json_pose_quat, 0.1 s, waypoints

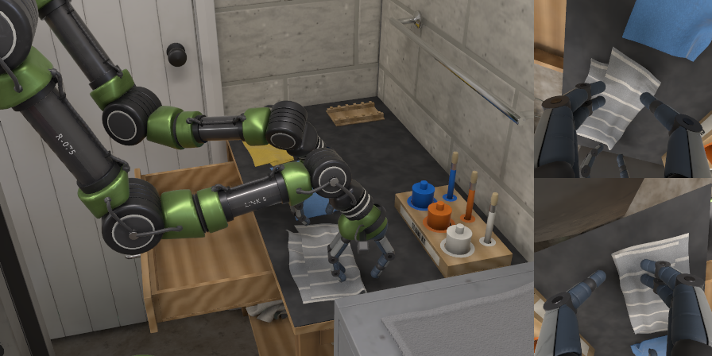R 623 -237 846, -4 0 -100, -97 25 4, 48, tips 0 -33 145, 12 32 147, -12 32 147. L 594 -50 865, -3 -4 -100, 97 24 -3, 48, tips 0 33 145, 12 -32 146, -12 -32 147. Base. Camera 277 -1118 1649, 17 83 -53, 97 -22 -5
{"right": {"position": [0.623, -0.237, 0.846], "rotation": [0.013, 0.613, -0.790, -0.012], "gripper": 0.048, "thumb": [0.000, -0.033, 0.145], "index": [0.012, 0.032, 0.147], "middle": [-0.012, 0.032, 0.147]}, "left": {"position": [0.594, -0.050, 0.865], "rotation": [0.001, 0.614, 0.789, -0.022], "gripper": 0.048, "thumb": [0.000, 0.033, 0.145], "index": [0.012, -0.032, 0.146], "middle": [-0.012, -0.032, 0.147]}, "base": [0.000, 0.000, 0.000]}

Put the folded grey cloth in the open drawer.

{"right": {"position": [0.618, -0.235, 0.840], "rotation": [0.024, 0.613, -0.789, -0.019], "gripper": 0.047, "thumb": [0.000, -0.032, 0.145], "index": [0.012, 0.032, 0.146]}, "left": {"position": [0.635, -0.057, 0.847], "rotation": [-0.023, 0.674, 0.738, -0.020], "thumb": [0.000, 0.032, 0.145], "middle": [-0.012, -0.032, 0.146]}, "base": [0.000, -0.001, 0.000]}
